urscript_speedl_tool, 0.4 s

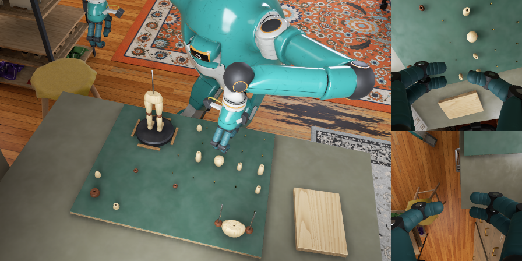R -268 734 1027, 0 100 -1, -21 -1 -98, 35, tips 0 -27 129, 12 26 131, -12 25 131. L 129 794 662, 0 100 -1, 54 1 84, 28, tips 0 23 129, 12 -22 131, -12 -22 131. Base. Camera 990, 4 75 66, 100 -5 0

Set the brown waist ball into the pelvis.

speedl(in_tool([0.000, 0.000, 0.000, 0.00, 0.00, 0.00]), a=5) # right
rq_move(184) # right
set_thumb([0.000, 0.000, 0.000]) # right
set_index([0.000, 0.000, 0.000]) # right
set_middle([0.000, 0.000, 0.000]) # right
speedl(in_tool([0.000, 0.000, 0.000, 0.00, 0.00, 0.00]), a=5) # left
rq_move(199) # left
set_thumb([0.000, 0.000, 0.000]) # left
set_index([0.000, 0.000, 0.000]) # left
set_middle([0.000, 0.000, 0.000]) # left
set_base([0.091, -0.138, -0.008])
